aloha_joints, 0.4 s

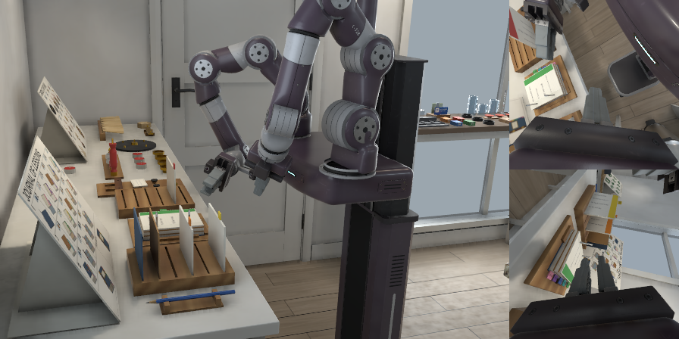R joints 21 35 60 113 -72 -89 43, 332 -68 963, 59 79 -16, -18 33 93, 17. L joints 8 -11 41 137 65 35 -19, 242 95 1006, 3 -52 -85, -77 54 -35, 0. Torso joints 752. Base. Camera 645 1284 1426, -30 -91 -28, -95 30 3
[0.140, -0.188, 0.709, 2.384, 1.133, 0.616, -0.326, 0.00, 0.369, 0.614, 1.045, 1.971, -1.256, -1.549, 0.750, 0.18, 0.752, 0.000, 0.000, 0.000]

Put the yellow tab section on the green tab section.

[0.142, -0.189, 0.709, 2.384, 1.134, 0.616, -0.328, 0.00, 0.095, 0.323, 0.902, 2.101, -1.221, -1.374, 0.653, 0.18, 0.752, 0.000, 0.000, 0.000]
